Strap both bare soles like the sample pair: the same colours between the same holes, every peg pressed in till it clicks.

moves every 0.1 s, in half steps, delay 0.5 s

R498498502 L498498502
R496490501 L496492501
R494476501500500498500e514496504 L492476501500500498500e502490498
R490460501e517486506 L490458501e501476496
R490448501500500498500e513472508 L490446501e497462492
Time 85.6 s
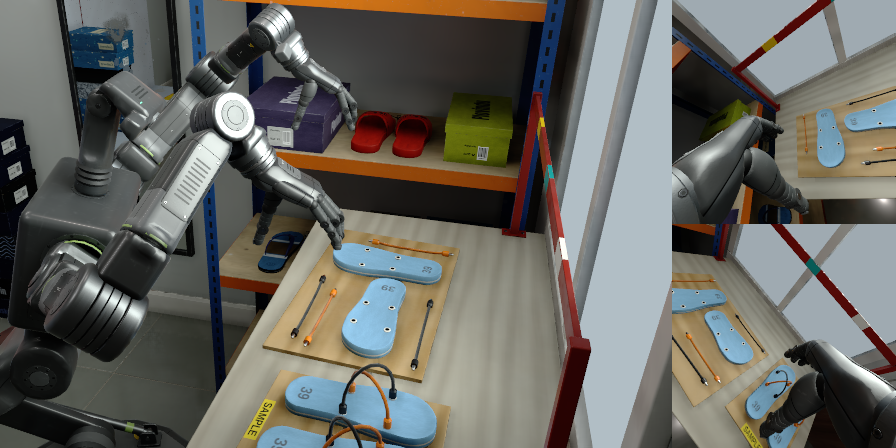C527 R488619476500600500599500512096t515488623i521606624m504606625r487607622l472604602e431616418 L495608581500600500401500487096t515512623i521394624m504394625r487393622l472396602e428599632

R494442501e512464514 L494442501e496458487
R498440502e510460513 L498442502e494454485
R500450502e505460511 L500452502e493458489
R500454502e501462508 L500456502e493460491
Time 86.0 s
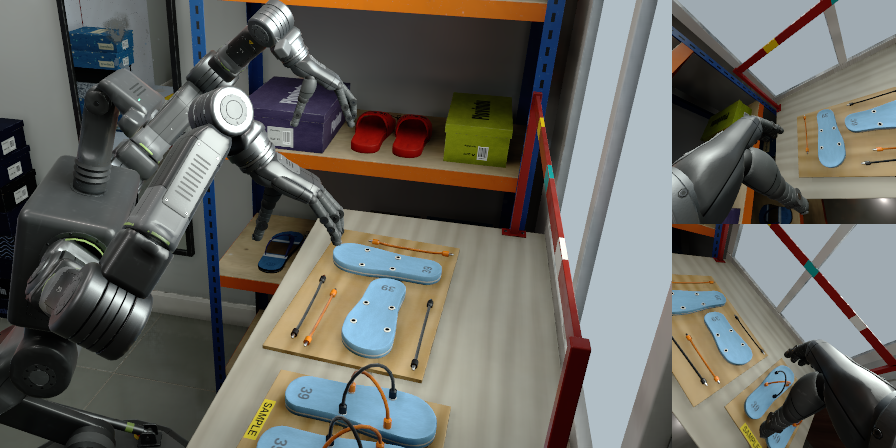C527 R488616476501600500599499512096t515488623i521606624m504606625r487607622l472604602e432616418 L495605581501600500401501487096t515512623i521394624m504394625r487393622l472396602e428598632

R500458502e499464506 L500458502e493462493
R499458504e499462506 L500458502e493460493
R500456502e499462508 L500458502e493458493
R502458502e501464508 L502460502e495460493
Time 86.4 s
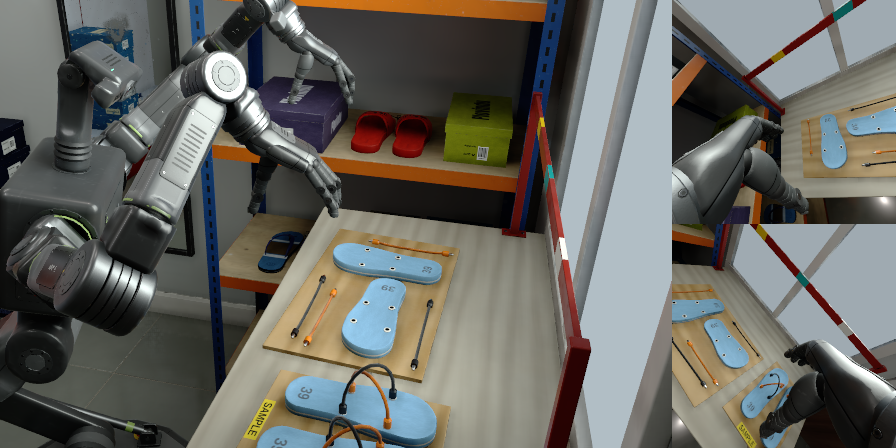C527 R487604475501600501599499512096t515488623i521606624m504606625r487607622l472604602e434608420 L494593581501600500401501487096t515512623i521394624m504394625r487393622l472396602e427589630

R502464502e501466506 L504464502e495462495
R502472502500500502500e499470504 L504474502e496466498
R502486502e503486504 L502488502500500502500e498482500
Re505500505 Le504498499
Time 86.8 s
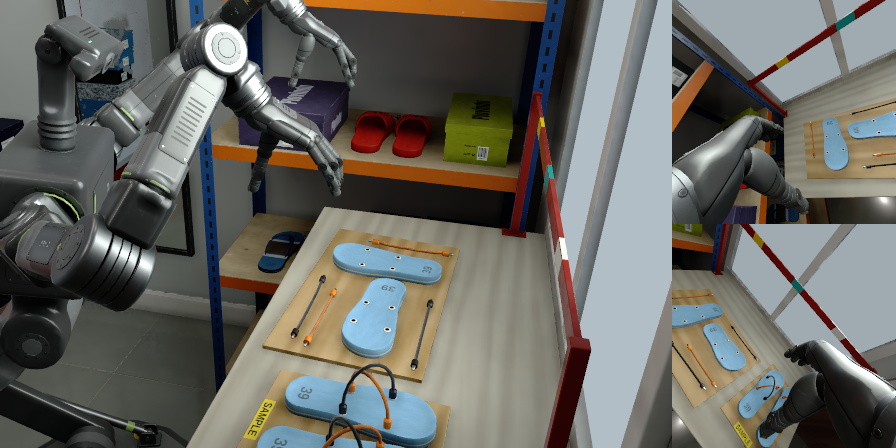C527 R487595476501600500599499512096t515488623i521606624m504606625r487607622l472604602e434600421 L494584581501600500401501488096t515512623i521394624m504394625r487393622l472396602e425580628

hold
hold
R496494501
hold
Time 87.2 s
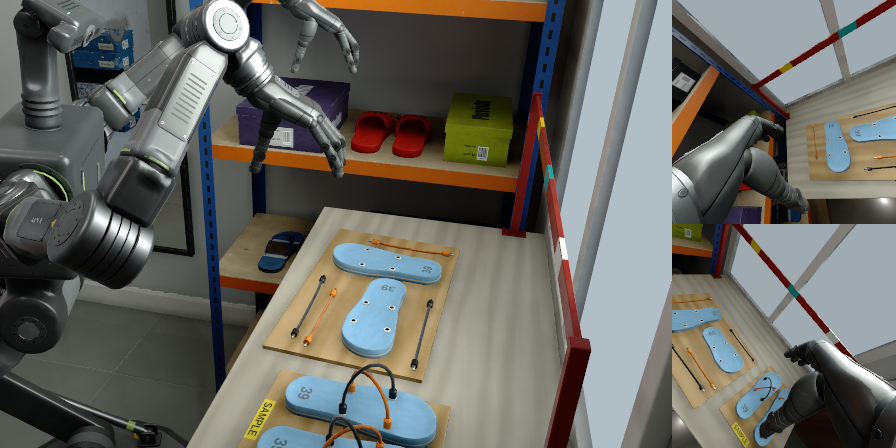C527 R488589475500600500599500512096t515488623i521606624m504606625r487607622l472604602e433593423 L495578581501600500401501487096t515512623i521394624m504394625r487393622l472396602e424572627

L496496503 B501500502
B508500511
B519500528
B531500546
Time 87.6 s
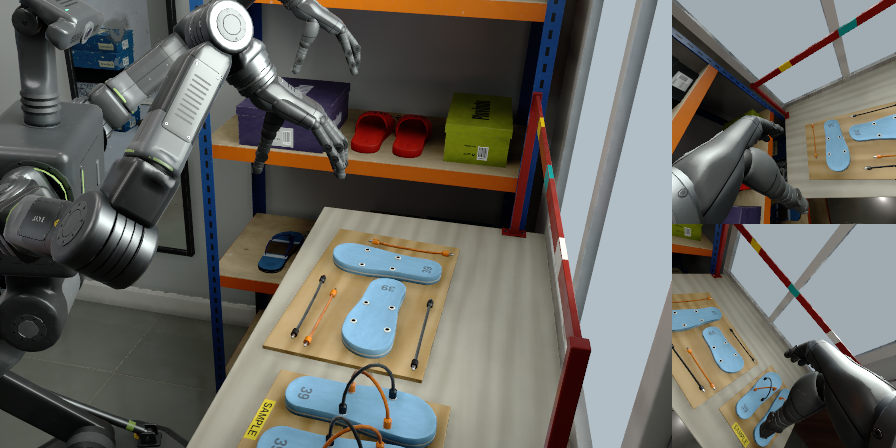C527 R489589476500600500599500512096t515488623i521606624m504606625r487607622l472604602e434593423 L496579581499600500401499487096t515512623i521394624m504394625r487393622l472396602e425572626

B540500558
B545501563
B543501561
B536501552
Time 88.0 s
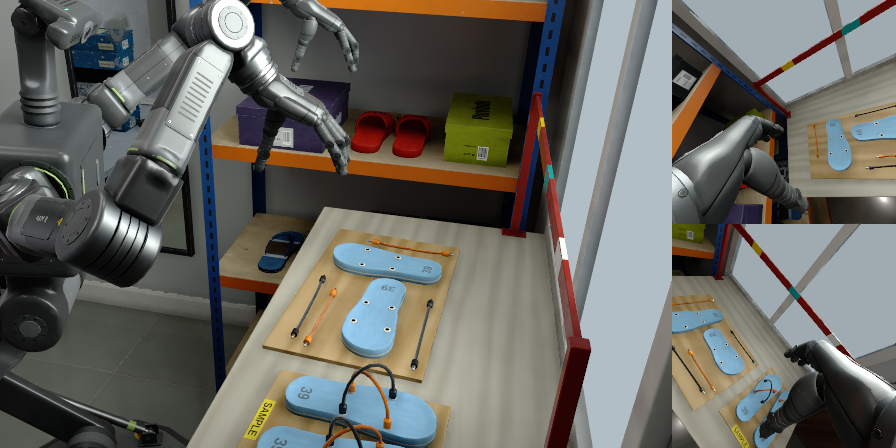C527 R491589478500600501599500514096t515488623i521606624m504606625r487607622l472604602e437593424 L495578584500600500401500485096t515512623i521394624m504394625r487393622l472396602e425572627

B525501537
B512500519
hold
hold
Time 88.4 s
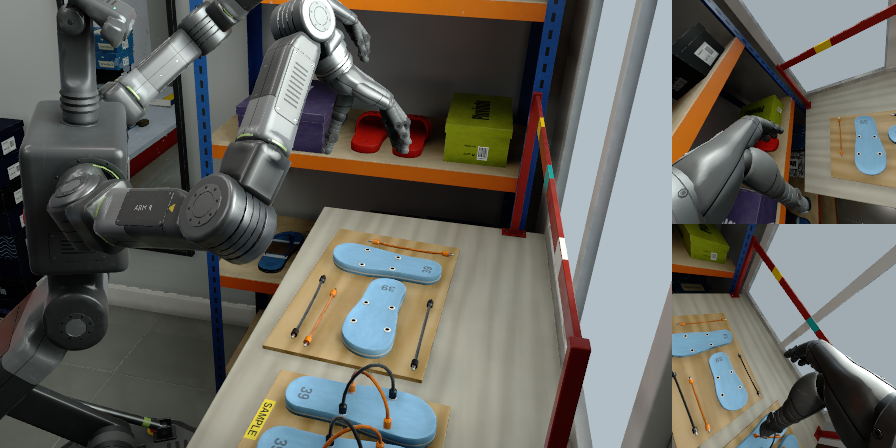C527 R517590504499600500595500531096t515488623i521606624m504606625r487607622l472604602e469593440 L503579609499600500405499469096t515512623i521394624m504394625r487393622l472396602e425572638

hold
hold
hold
L501500504
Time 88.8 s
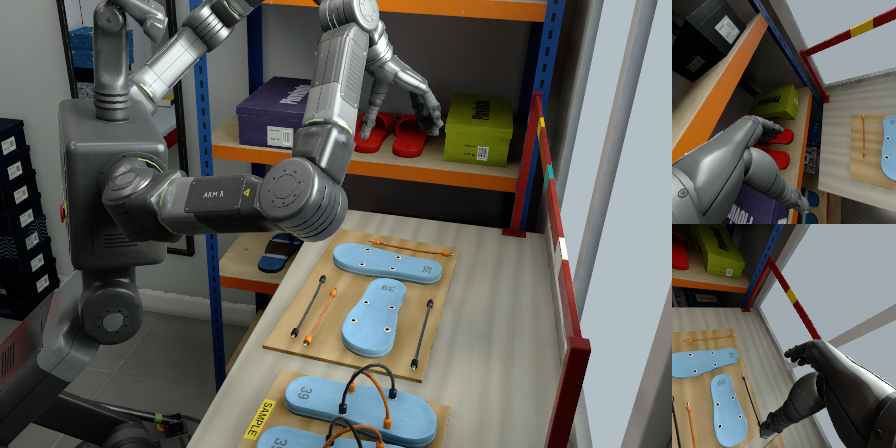C527 R528589521500600500592500540096t515488623i521606624m504606625r487607622l472604602e490593454 L504579624500600500408500460096t515512623i521394624m504394625r487393622l472396602e423572647

hold
hold
hold
hold
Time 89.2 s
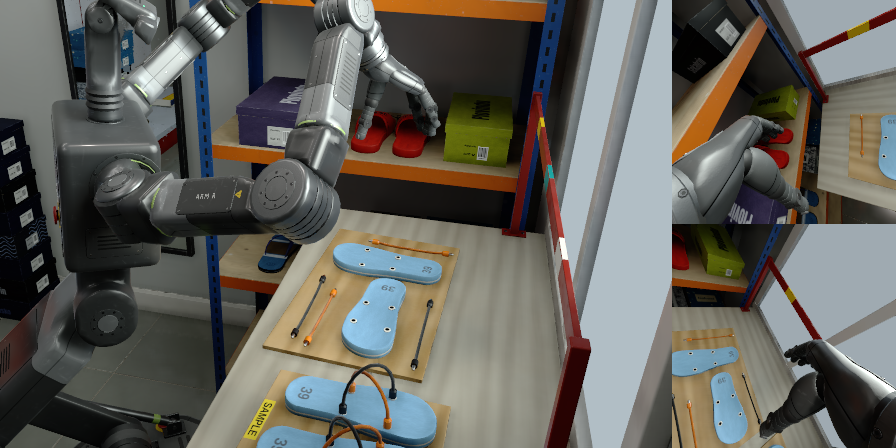C527 R527589519500600500592500540096t515488623i521606624m504606625r487607622l472604602e490593454 L504578623500600500408500460096t515512623i521394624m504394625r487393622l472396602e423572646

hold
Li499500500m500510500r500504501
Li497500500m500534493r500524499l501512505
Li495500500m501554471r501557481l504543504
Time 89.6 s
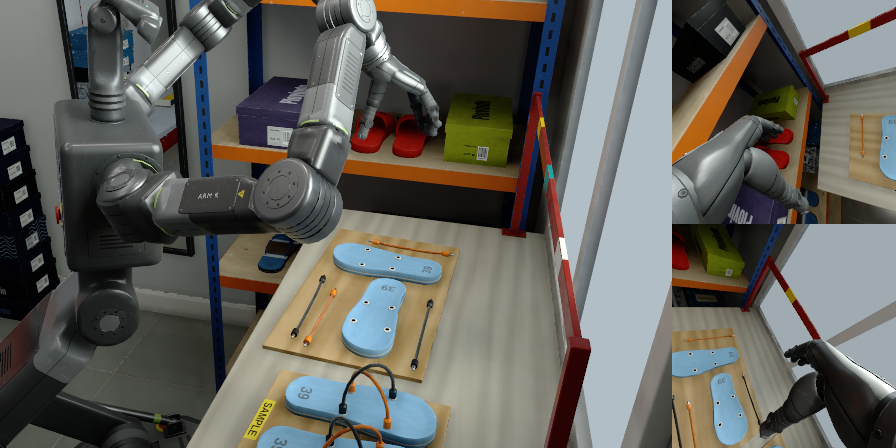C527 R527589519500600500592500540096t515488623i521606624m504606625r487607622l472604602e490593454 L504578623500600500408500460096t515512623i521394624m504394625r487393622l472396602e423572646

Li495500500m502547457r502558455l507562480
Lm502524463r503535451l505548455
Lr501509469l502519458
Lm500502493l500501480
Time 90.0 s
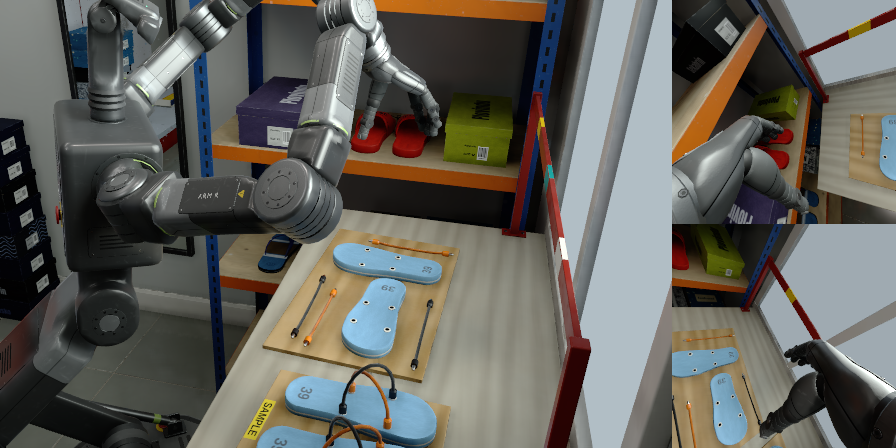C527 R527589520500600500592500540096t515488623i521606624m504606625r487607622l472604602e490593454 L504578623500600500408500460096t515512623i520394624m504401625r488397622l472396603e423572646

Lm500501495r500500498l501499495
Lr500500498l501500498
Lm500500498
L498500498498500500500r500500498l500500498
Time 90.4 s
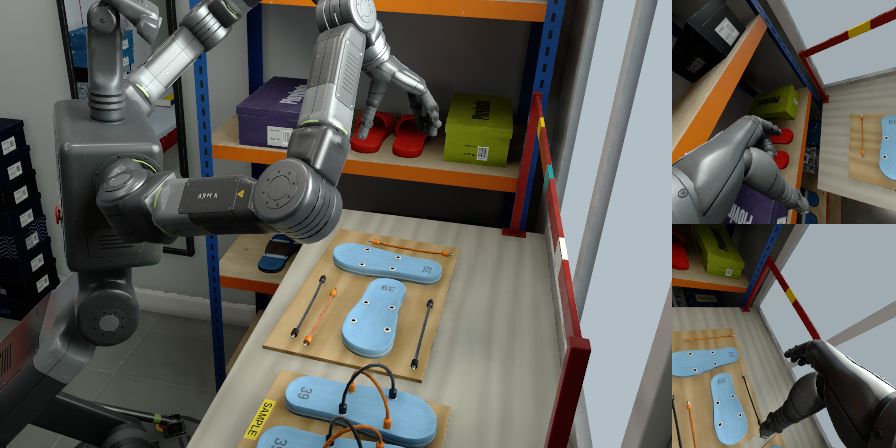C527 R527589520500600500592500540096t515488623i521606624m504606625r487607622l472604602e490593454 L504578623500600500408500460072t515512623i515395624m506456581r490460575l478463573e423572646

L499502492492502499500r500500498
L500506484486504498500
L501510476478504495500l500499499e501510510
L504512466472504496500e497512512
L503512458466504496500e498516514
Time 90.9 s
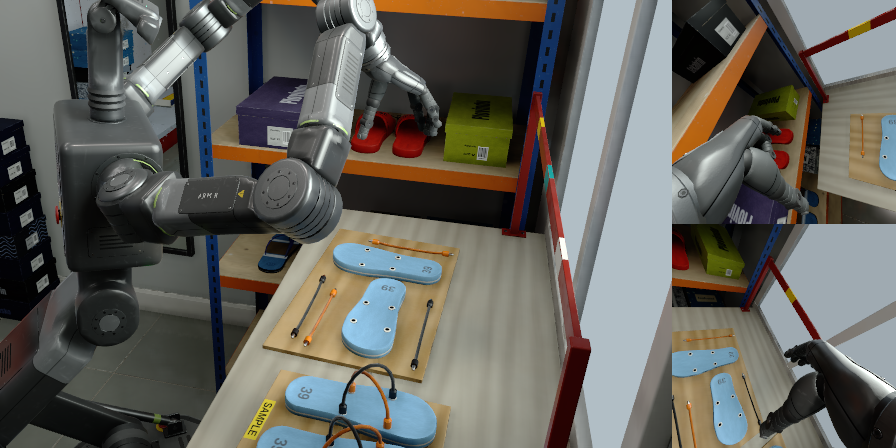C527 R527589520500600500592500540096t515488623i521606624m504606625r487607622l472604602e490593454 L504578623500600500408500460072t515512623i515395624m506457575r490460568l479462561e423572646

L500510450458506497500e500522516
L497508443450506498500e499528520
L494500439443504501500e495530522
L488492436437502502500e497528522
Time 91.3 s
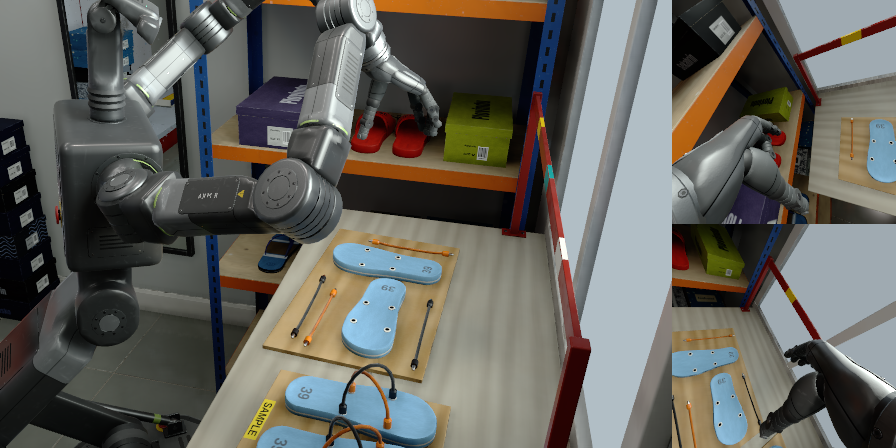C527 R527589520500600500592500540096t515488623i521606624m504606625r487607622l472604602e490593454 L505580619501600491408498462072t515512623i515395624m506457574r490460566l479461560e424574648

L482482433429502505500e495536526
L476472434422500510500e493538527
L471460440417500516500e493544527
L468444450410498523500e491544527
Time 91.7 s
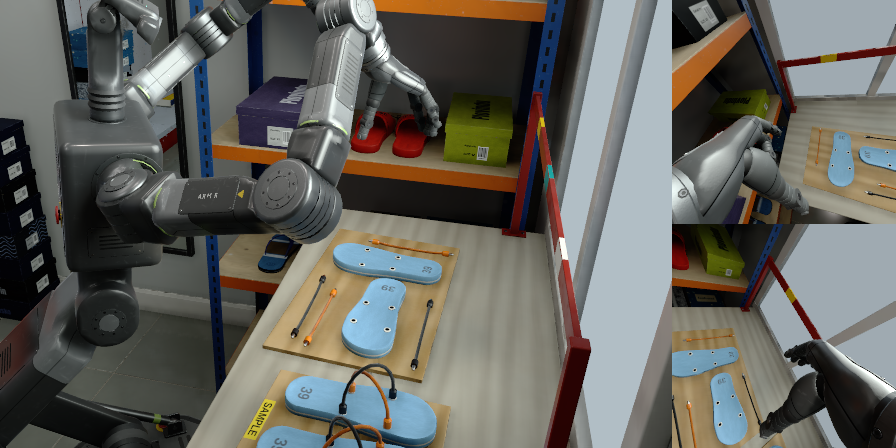C527 R527589519500600500592500540096t515488623i521606624m504606625r487607622l472604602e490593454 L506582608502593463406489467072t515512623i515395624m506457574r490460566l478461559e423578651

L464434463403498530500e488548529
L464422481401498536500e484546528
L466416502398500543500e482550528
L469412522397502551500e481548526
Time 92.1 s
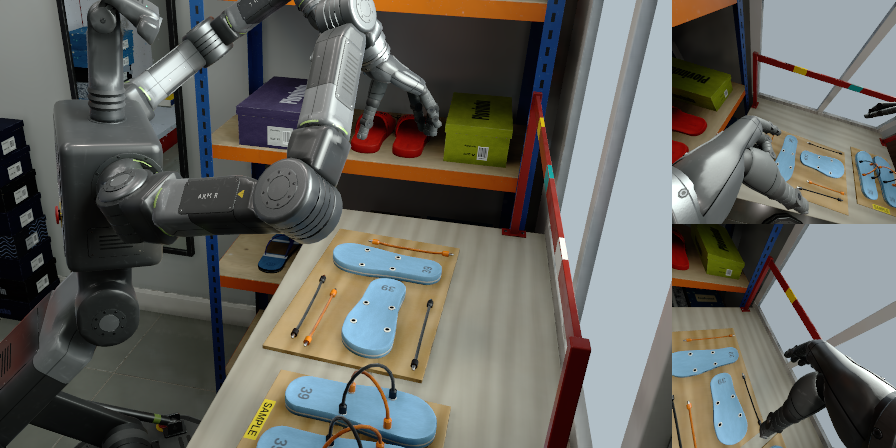C527 R527589520500600500592500540096t515488623i521606624m504606625r487607622l472604602e490593454 L503578592499564424407472478072t515512623i515395624m506457574r490460566l478461559e422584656

L474414545394504559500e479554526
L482422566393508565500e475554525
L491436584392512571500e469550524
L502456597394516573500
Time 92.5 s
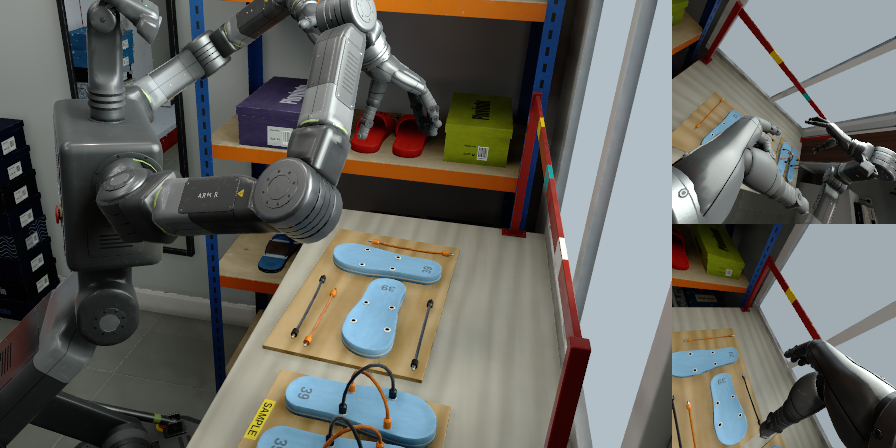C527 R527589520500600500592500540096t515488623i521606624m504606625r487607622l472604602e490593454 L496563583493502400415447504072t515512623i515395624m506457574r490460566l478461559e419594662

L497496506498500502500
hold
R496496501
hold
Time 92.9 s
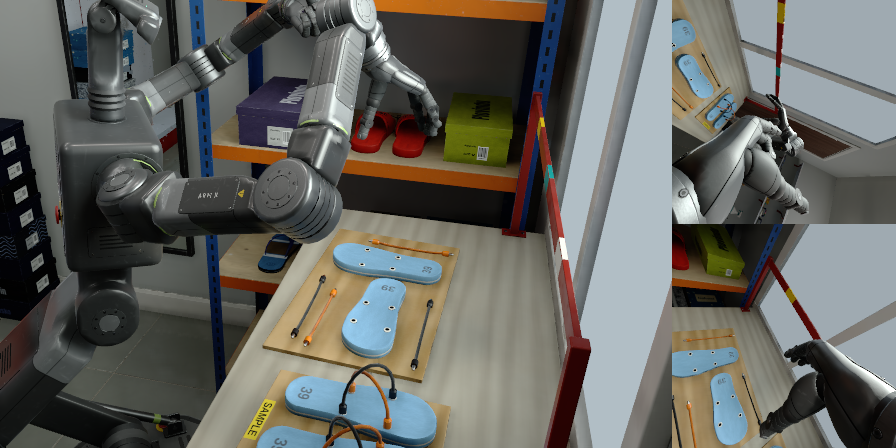C527 R527589520500600500592500540096t515488623i521606624m504606625r487607622l472604602e490593454 L492543592506433426441438552072t515512623i515395624m506457574r490460566l478461559e414604667

hold
hold
hold
hold
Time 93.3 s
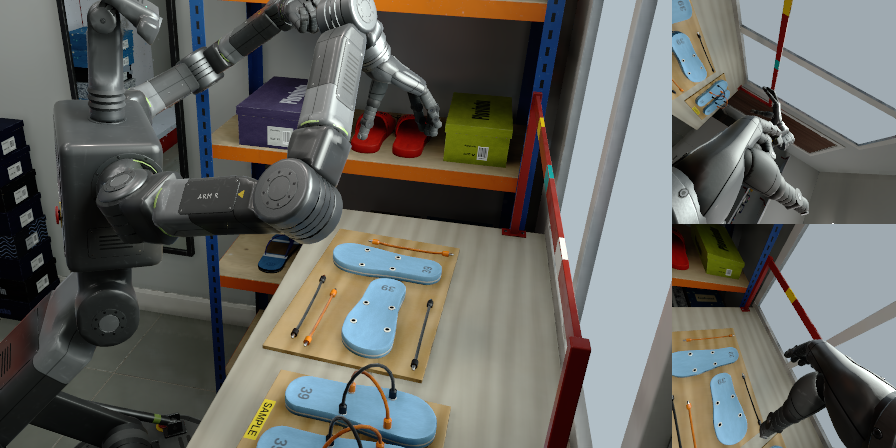C527 R527589520500600500592500540096t515488623i521606624m504606625r487607622l472604602e490593454 L492542592507431428443438553072t515512623i515395624m506457574r490460566l478461559e414604667

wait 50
Le513514496
Le525534491
L498500502e534546486
L498498504
hold
hold
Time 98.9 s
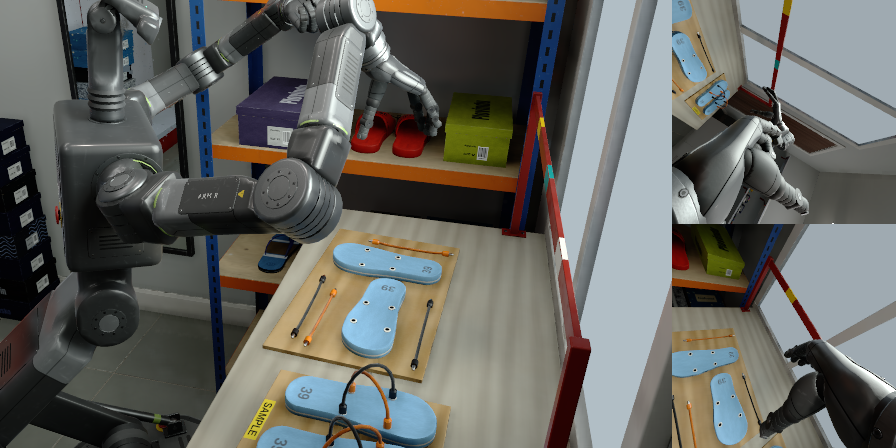C527 R527589520500600500592500540096t515488623i521606624m504606625r487607622l472604602e490593454 L492542592507432427443438553072t515512623i515395624m506457574r490460566l478461559e414604667

hold
hold
hold
hold
B499499500
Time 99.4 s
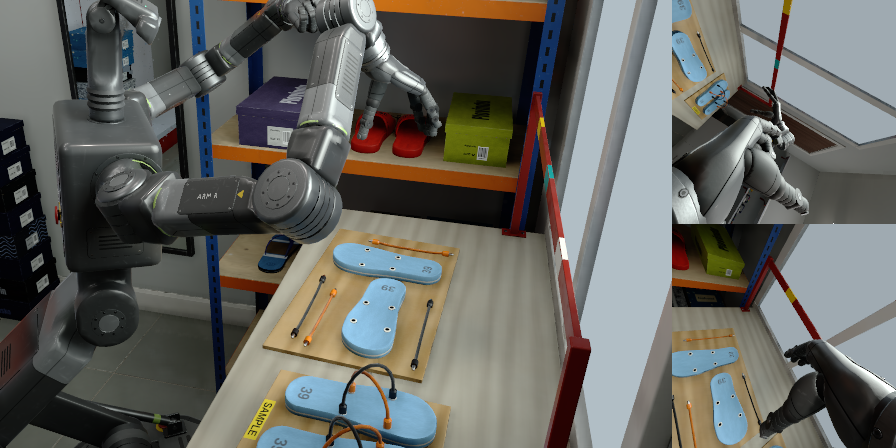C527 R527589519500600500592500540096t515488623i521606624m504606625r487607622l472604602e490593454 L492542592507432427443438553072t515512623i515395624m506457574r490460566l478461559e416606667

B494493500
B487485500
B484482500
B489487500
L497496494
R504500513
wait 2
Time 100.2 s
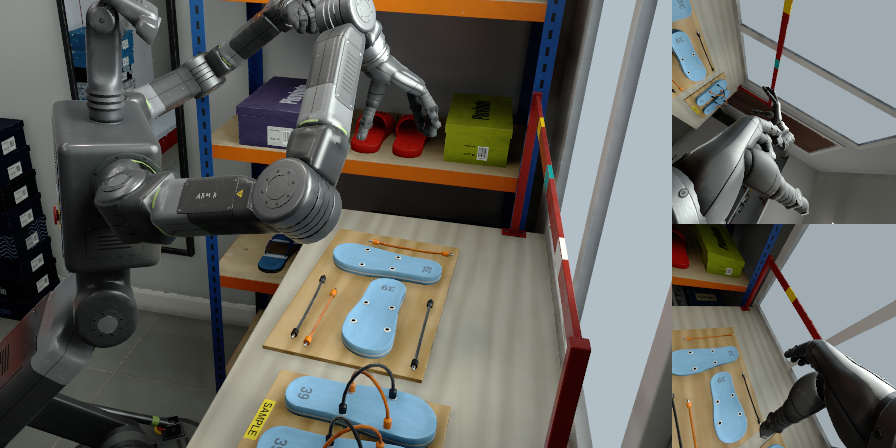C527 R526589518499600500592501540096t515488623i521606624m504606625r487607622l472604602e489593450 L491543591507431428443438554072t515512623i515395624m506457574r490460566l478461559e414606663

hold
hold
hold
hold
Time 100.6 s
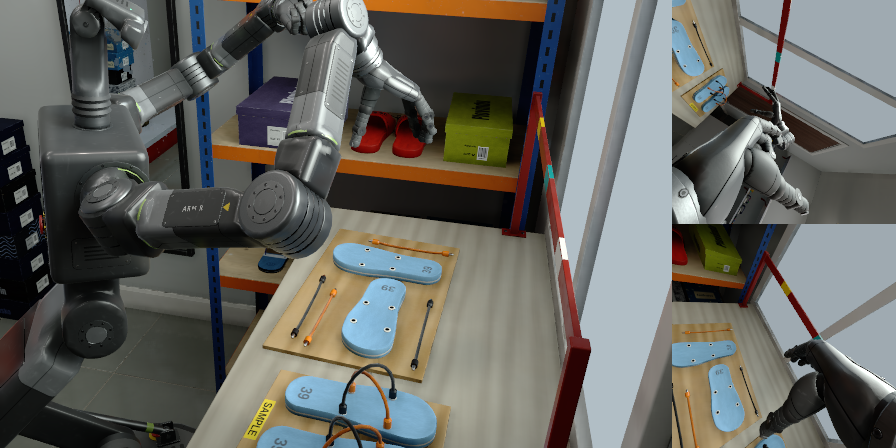C527 R524589510500600501592500540096t515488623i521606624m504606625r487607622l472604602e487593446 L489542583507432427443438553072t515512623i515395624m506457574r490460566l478461559e413606659

hold
hold
hold
hold
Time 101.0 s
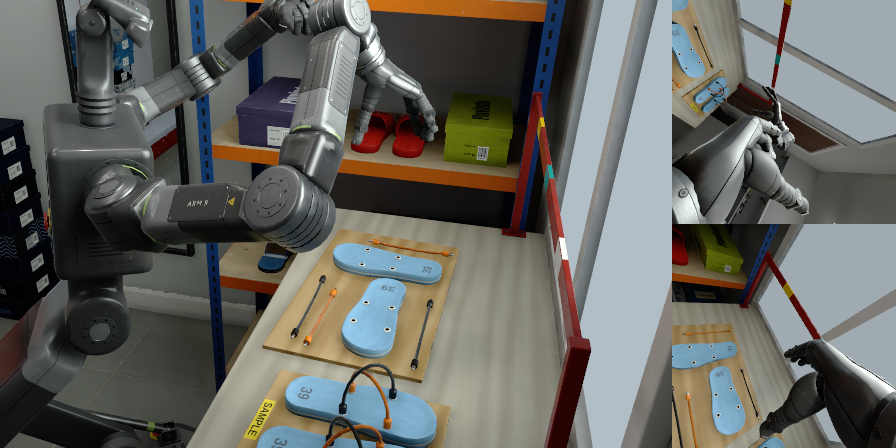C527 R525589512500600500592500540096t515488623i521606624m504606625r487607622l472604602e487593446 L489542585507432427443438553072t515512623i515395624m506457574r490460566l478461559e413606659

hold
L498496502496500503500
L499492508487502510500
L500486514473504519500
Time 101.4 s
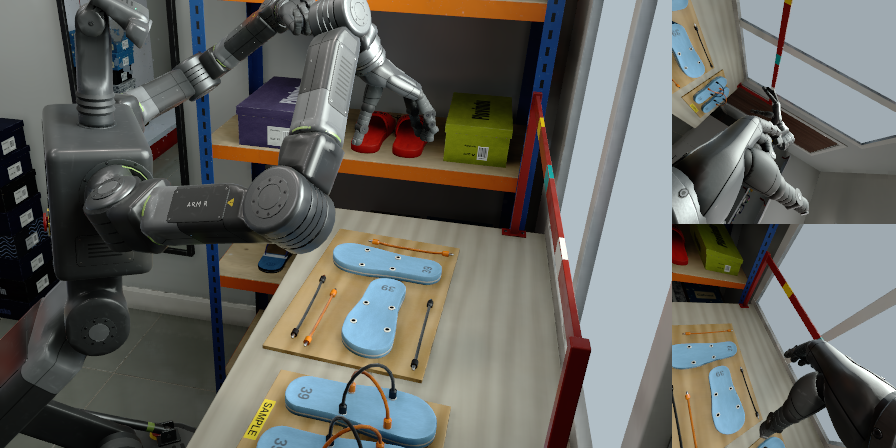C527 R525589512500600500592500540096t515488623i521606624m504606625r487607622l472604602e487593446 L490542585507431428443438553072t515512623i515395624m506457574r490460566l478461559e413606659

L501482522460504527500
L506480531449506538500
L511484542438510547500
L518492553428514557500
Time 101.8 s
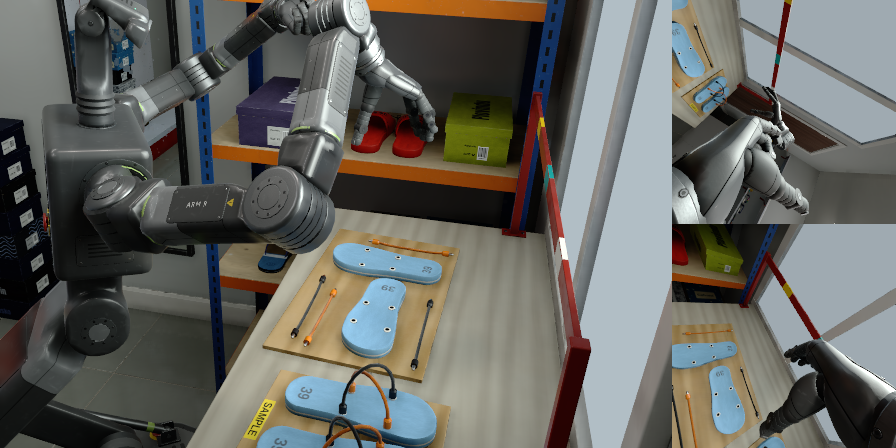C527 R525589512500600500592500540096t515488623i521606624m504606625r487607622l472604602e487593446 L489542585508431428443438554072t515512623i515395624m506457574r490460566l478461559e413606659

L526508562419518566500
L532526567410520573500
L538550567403522582500
L538574565398524588500
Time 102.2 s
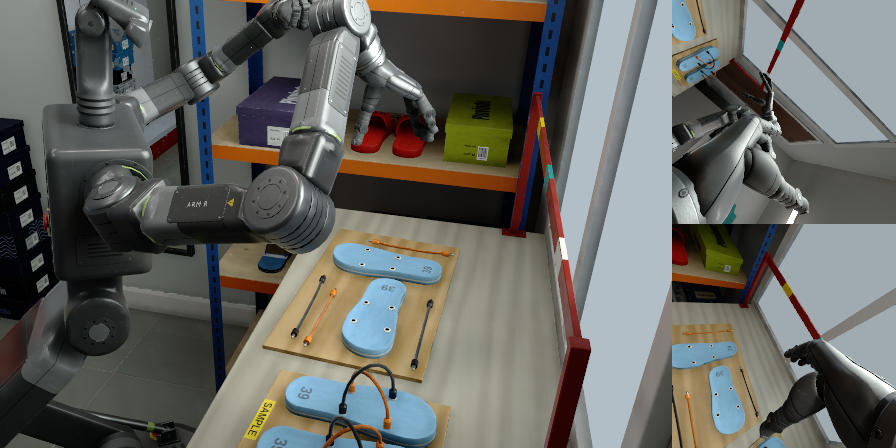C527 R525589512500600500592500540096t515488623i521606624m504606625r487607622l472604602e487593446 L491539590520417448456444571072t515512623i515395624m506457574r490460566l478461559e412609660

L537602555394524591500
L529628542391524595500
L515648524393520597500
L499662506395516600500
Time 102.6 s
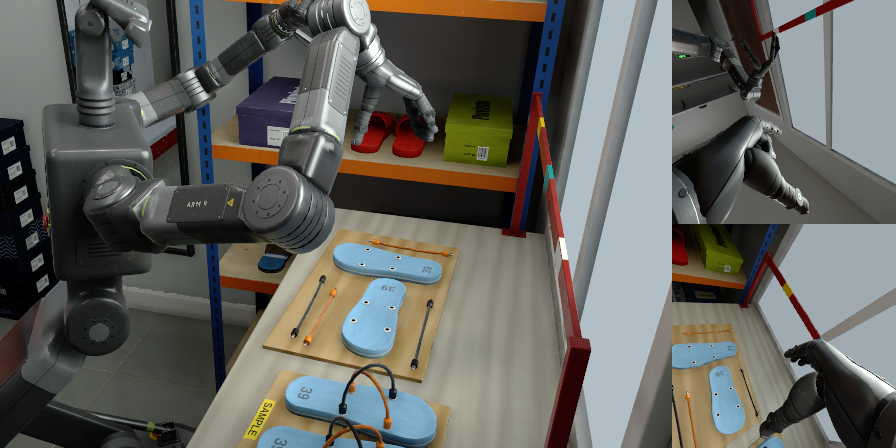C527 R525589512500600500592500540096t515488623i521606624m504606625r487607622l472604602e487593446 L498540604557418492485480597072t515512623i515395624m506457574r490460566l478461559e409616662

L477668487401512600500
L457668474407508601500e469532504
L438658464415502598500e471528502
L423646458425496595500e471524502
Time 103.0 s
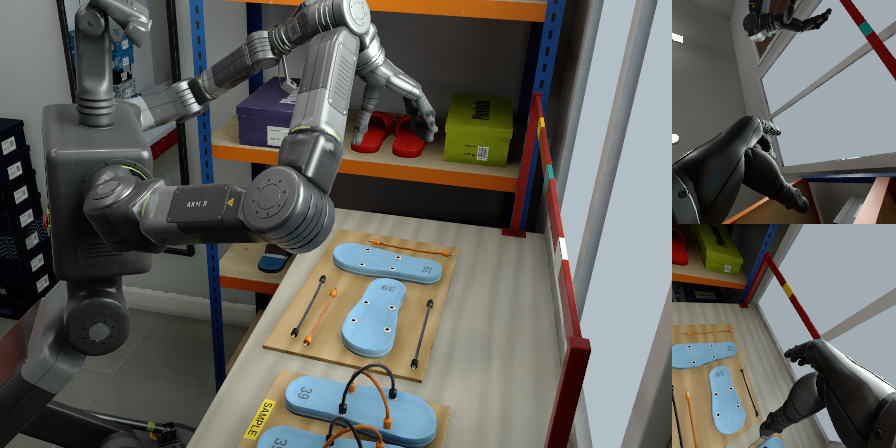C527 R525589512500600500592500540096t515488623i521606624m504606625r487607622l472604602e487593446 L508563616595478520493548587072t515512623i515395624m506457574r490460566l478461559e403624664

L415626457438494589500e473518503
L411608458450492580500e478516501
L410588462460492574500e480514501
L415570469470492563500e482510500
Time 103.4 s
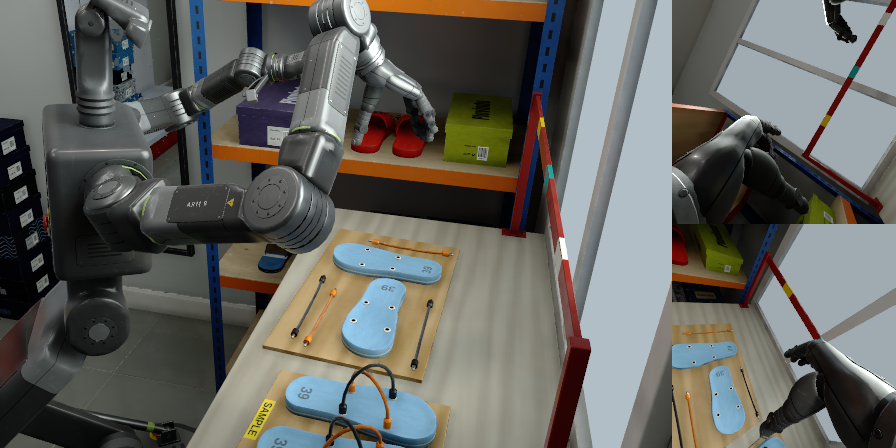C527 R525589512500600500592500540096t515488623i521606624m504606625r487607622l472604602e487593446 L504600614584555499450577540072t515512623i515395624m506457574r490460566l478461559e396631665

L429550475479494552500e488506500
L446536481485496538500e492506499
L463520489491498525500e496502499
L480510496496498514500
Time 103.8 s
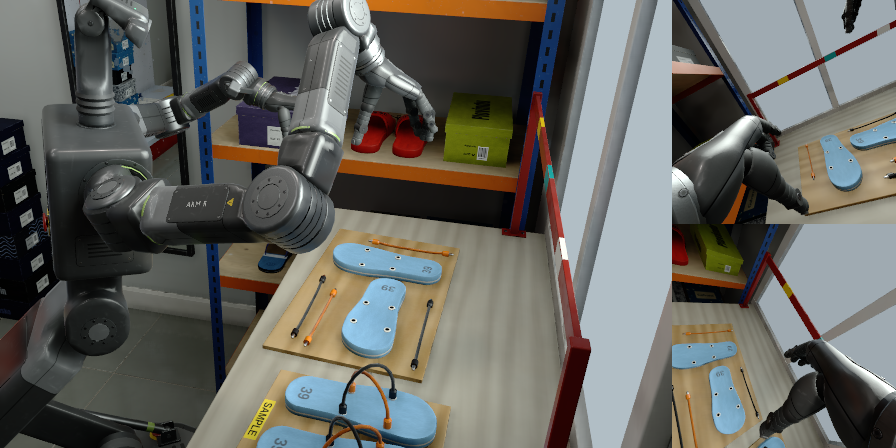C527 R525589512500600500592500540096t515488623i521606624m504606625r487607622l472604602e488593446 L486630604537586466410542507072t515512623i515395624m506457574r490460566l478461559e390636665

hold
hold
hold
hold
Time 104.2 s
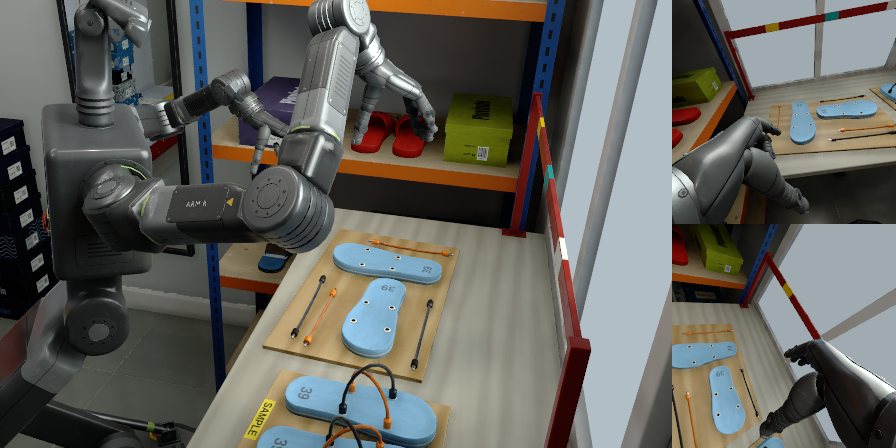C527 R525589512500600500592500540096t515488623i521606624m504606625r487607622l472604602e487593446 L470642598506587451400506498072t515512623i515395624m506457574r490460566l478461559e387637665

hold
L498496500
hold
hold
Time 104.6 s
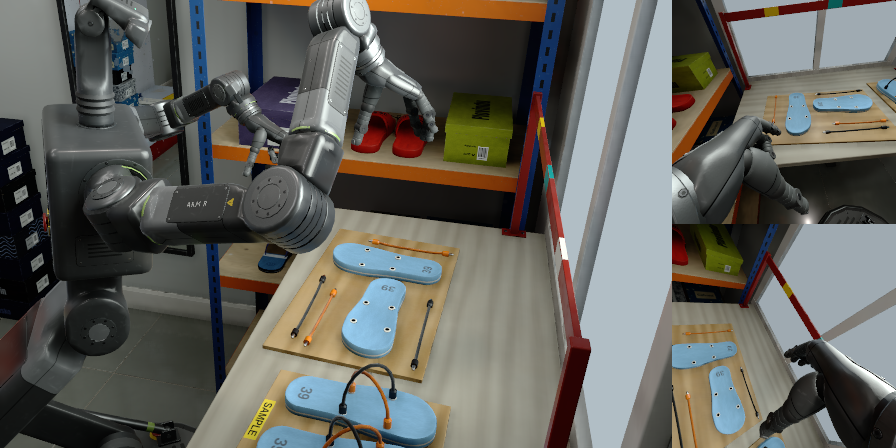C527 R525589512500600500592500540096t515488623i521606624m504606625r487607622l472604602e488593446 L467643598501587450400500497072t515512623i515395624m506457574r490460566l478461559e387638666

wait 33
R498498502502500500500
R495500507506500501500
R494502515510498503500
R493504523515496506500e499502496
R490504531519498506500e497506492
R488504535525498509500e497506492
R483506542529496512500e497512490 L496498499
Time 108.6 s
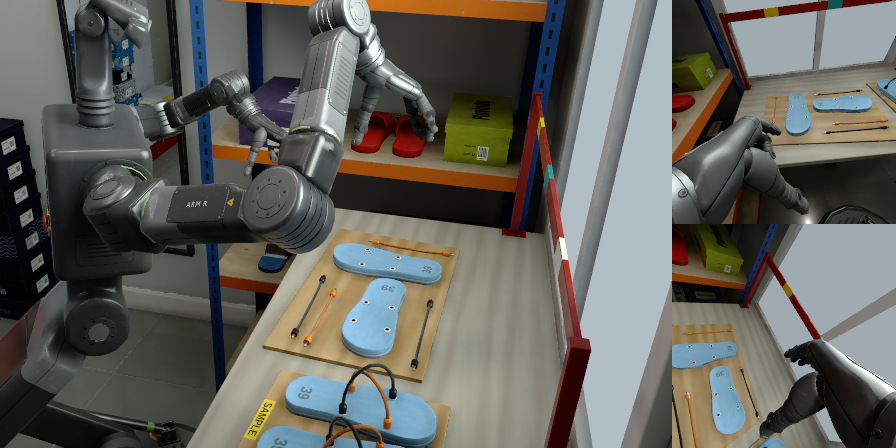C527 R525589512500600501592500540096t515488623i521606624m504606625r487607622l472604602e488593446 L467643598501587450400500497072t515512623i515395624m506457574r490460566l478461559e387637666

R480502548534496516500e497512490
R475500551538498521500e496516485
R471496555543498526500e496512487
R467492556547500530500e494518483
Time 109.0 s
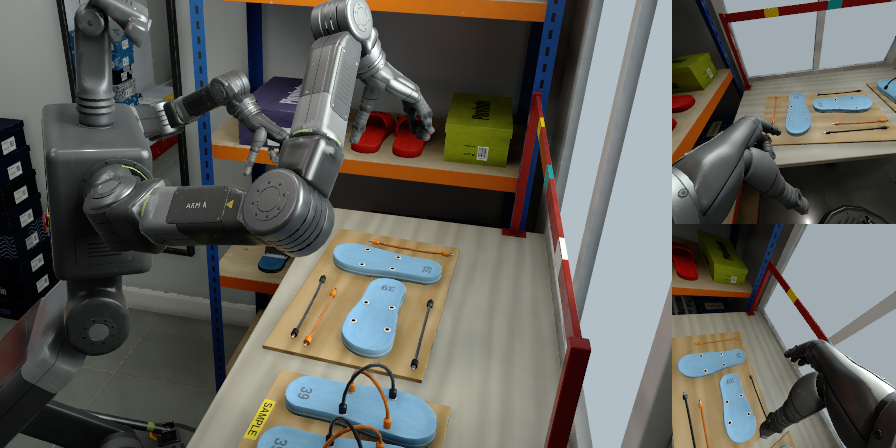C527 R523590517496599511591499541096t515488623i521606624m504606625r487607622l472604602e487594445 L467643598501587450400500497072t515512623i515395624m506457574r490460566l478461559e387637666

R463484554550500537500e494520483
R459474553555502543500e492520481
R461464550556504551500e490516481
R464456542559504558500e490518481
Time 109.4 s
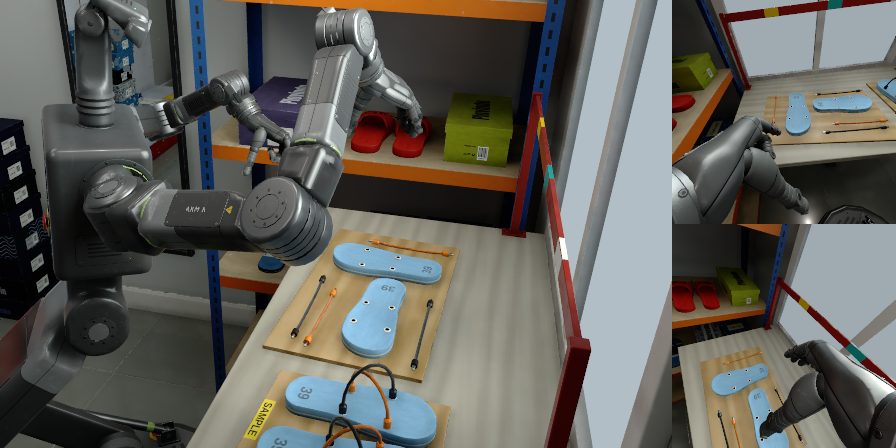C527 R519591528485593533590500543096t515488623i521606624m504606625r487607622l472604602e487597443 L467643598501587450400500497072t515512623i515395624m506457574r490460566l478461559e387637666

R470450532560506564500e490522481
R479442522560508570500e489522476
R493434511561508578500e487520476
R510432499564510585500e485520476
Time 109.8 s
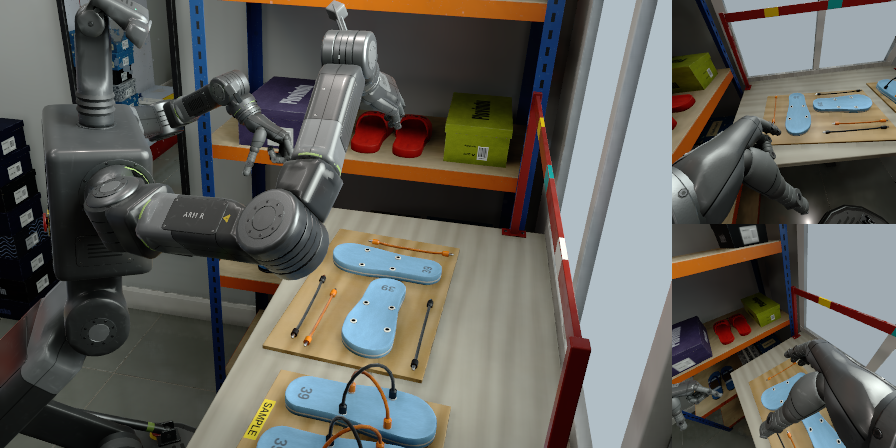C527 R511587541464570562589507544096t515488623i521606624m504606625r487607622l472604602e486600440 L467643598501587450400500497072t515512623i515395624m506457574r490460566l478461559e387637666

R528436485563512591500e486522480
R546446472563512595500e485522478
R566456458564512601500e483516478
R581472448564514603500e484516482
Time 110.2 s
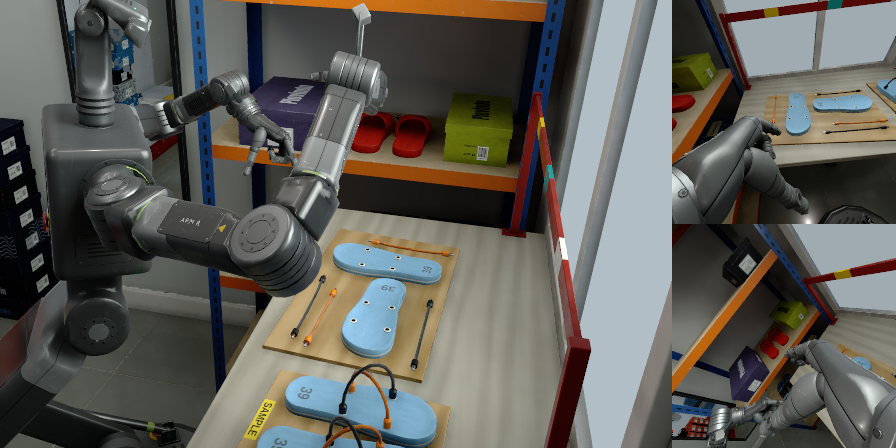C527 R505575549447518583583528548096t515488623i521606624m504606625r487607622l472604602e484604436 L467643598501587450400500497072t515512623i515395624m506457574r490460566l478461559e387637666

R572464441566504603500e488514484
R552452440570492604500
R544454443569482606500 L498498500
R541470449569478606500e500508500
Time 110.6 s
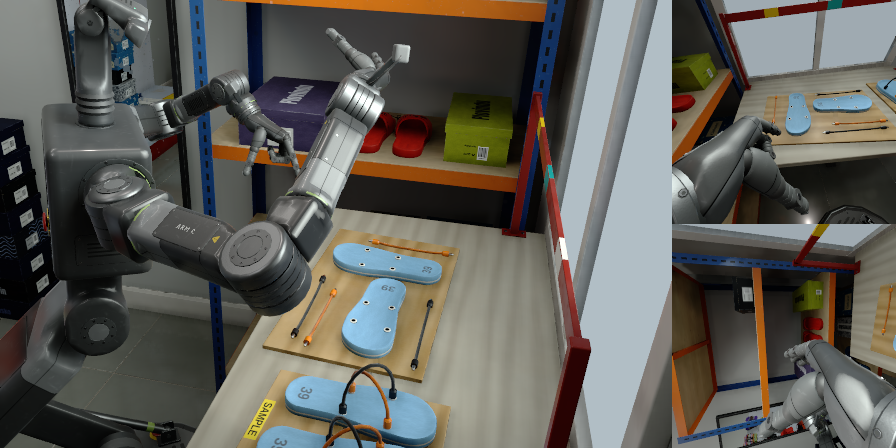C527 R511560546465449579561551560096t515488623i521606624m504606625r487607622l472604602e481608432 L467643598501587450400500497072t515512623i515395624m506457574r490460566l478461559e387637666

R540492453568476603500e498508498
R535510460566476603500e498508498
R530528470562476603500
R521542480558476600500
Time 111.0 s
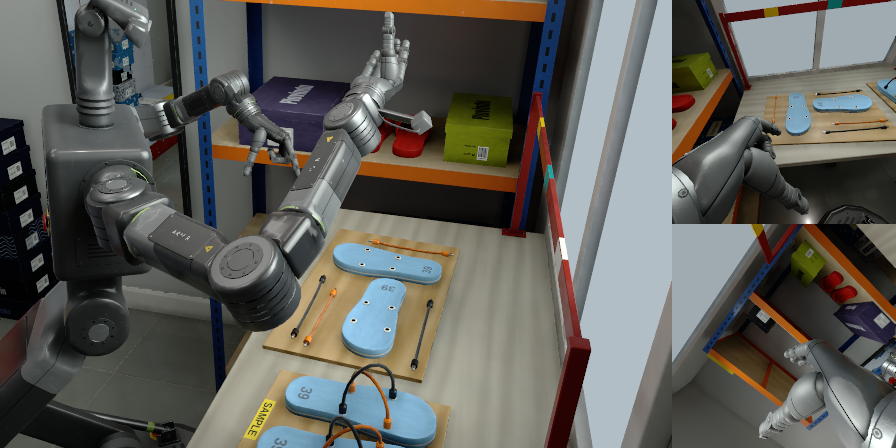C527 R528551534522414545522550584096t515488623i521606624m504606625r487607622l472604602e478611428 L467643598501587450400500497072t515512623i515395624m506457574r490460566l478461559e387638666

R509552489554478598500
R499560496550480597500e498508498
R488566500544482594500e500512500
R479572505537486591500
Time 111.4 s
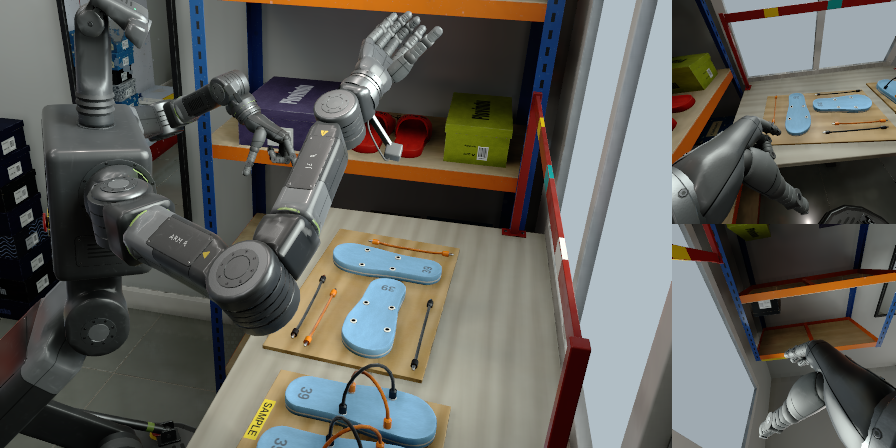C527 R539549523576437516484505599096t515488623i521606624m504606625r487607622l472604602e478613428 L467643598501587450400500497072t515512623i515395624m506457574r490460566l478461559e387638666

R480592501523496588500
R479612493507504586500
R471622488498506582500e495510493
R460616485492508576500e498512498
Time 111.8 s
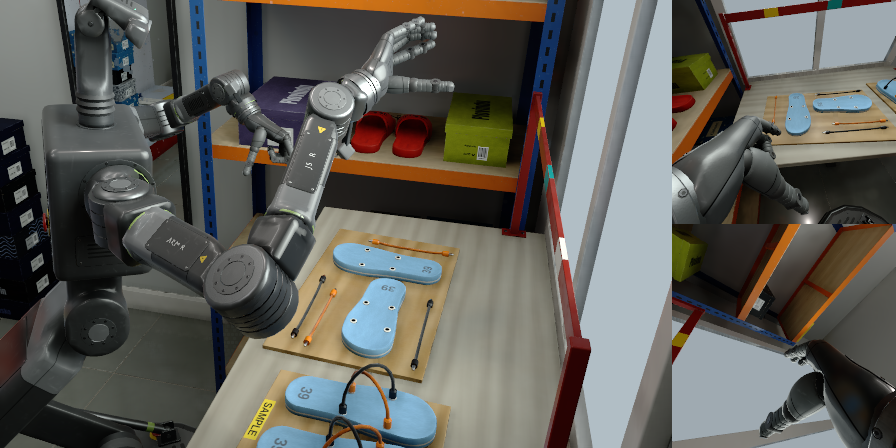C527 R543563520599497516484454587096t515488623i521606624m504606625r487607622l472604602e477614427 L467643598501587450400500497072t515512623i515395624m506457574r490460566l478461559e387637666

R452606484489508569500
R446592483488508563500
R444580481487506557500
R444566479488504551500
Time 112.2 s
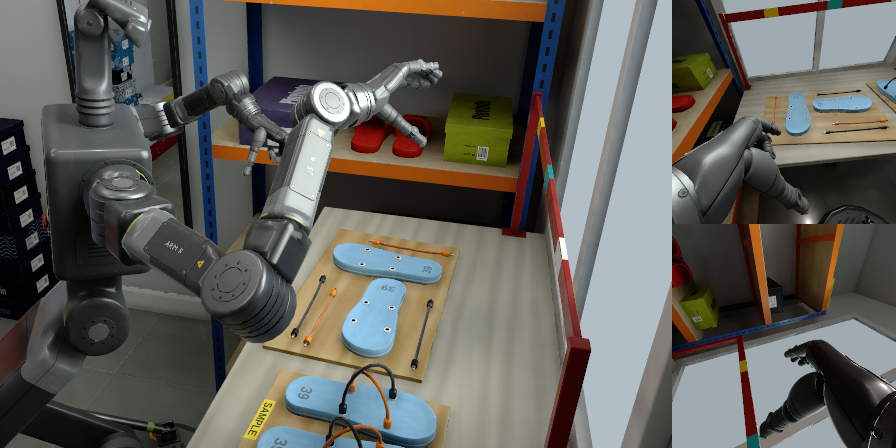C527 R538584520581553524517439577096t515488623i521606624m504606625r487607622l472604602e476615426 L467643598501587450400500497072t515512623i515395624m506457574r490460566l478461559e387637666

R446554479486504545500
R450544480487504539500
R456534482488504531500e502506502
R464526485491502525500
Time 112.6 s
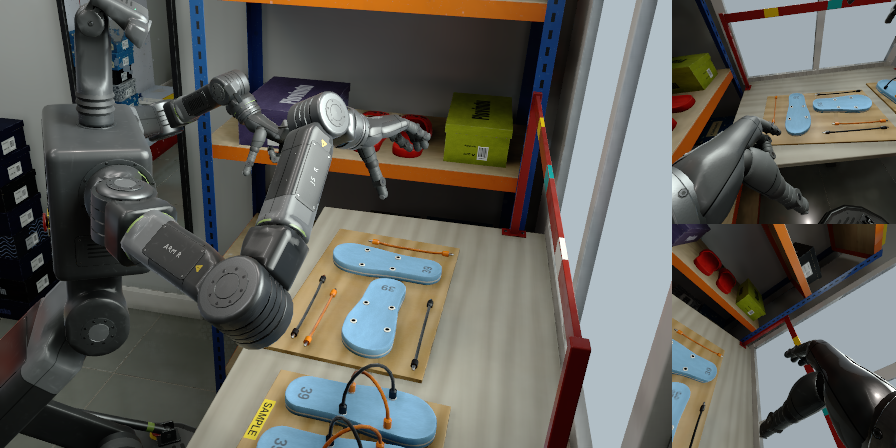C527 R528608516546587516548460578096t515488623i521606624m504606625r487607622l472604602e475616425 L467643598501587450400500497072t515512623i515395624m506457574r490460566l478461559e387637666

R471520490492500519500
R481512492494500513500
R489506495497500508500
R494500497
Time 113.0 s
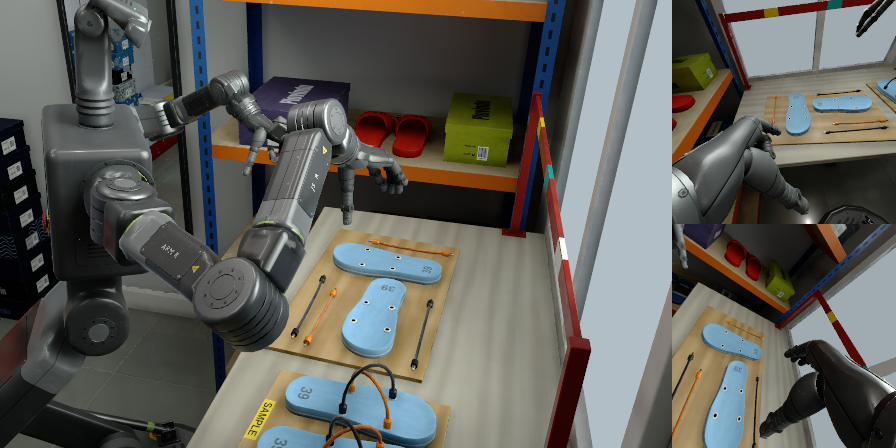C527 R516621511516598507559485579096t515488623i521606624m504606625r487607622l472604602e474616424 L467643597501587450400500497072t515512623i515395624m506457574r490460566l478461559e387637666

hold
hold
hold
hold
